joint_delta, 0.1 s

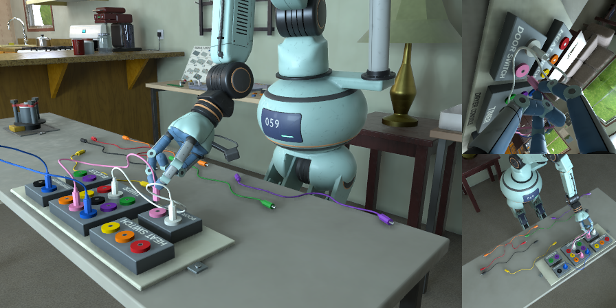R joints -17 46 114 24 -37 -9, 574 132 805, 74 0 -68, 68 -2 74, 15, tips 0 28 102, 8 2 144, -9 3 144. Torso joints 271. Base. Camera 977 730 1068, -67 -68 -28, -71 70 -1

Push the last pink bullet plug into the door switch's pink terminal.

R501503498496501502485t500500500i487500493m513498494 B500500500
